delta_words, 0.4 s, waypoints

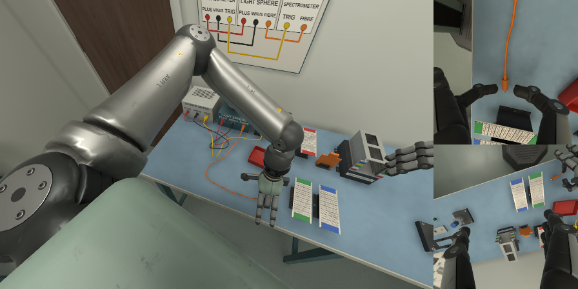R 458 308 151, 0 100 0, -84 0 55, 126, tips 0 -75 145, 23 74 147, 0 74 147, -23 74 147. L 179 590 225, 5 99 -9, 22 7 97, 24, tips 0 22 129, 23 -102 129, 0 -20 130, -23 -100 132. Base. Head 33 51. Camera 1477, 0 78 63, 100 0 0

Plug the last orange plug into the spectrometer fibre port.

R right 0 tipaway 0 L left 1 down 7 near 2 ccw 2 close 4t500498499i500500500m500503499r500497497
